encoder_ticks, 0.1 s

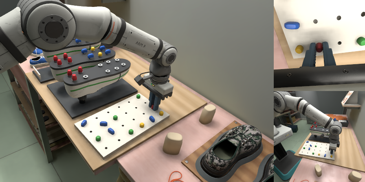R joints -12 60 59 0 62 -4, 753 146 41, 0 0 -100, -28 96 0, 14. Torso joints 465. Camera 407 -384 558, 36 72 -59, 92 -39 9
1913,2726,2714,2048,2755,1997,14,465

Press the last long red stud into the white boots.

1912,2710,2716,2048,2768,1998,0,465
